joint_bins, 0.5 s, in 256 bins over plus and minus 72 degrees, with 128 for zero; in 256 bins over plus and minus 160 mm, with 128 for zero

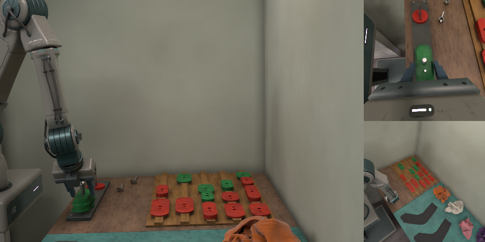R joints 14 24 -9 145 62 43 9, 346 18 63, 6 57 -82, 100 -1 6, 47. Torso joints 497. Base. Camera 655 -1321 478, -1 99 -16, 100 0 -3

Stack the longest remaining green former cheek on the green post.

120 106 125 124 108 139 160 110 128 128 128 128
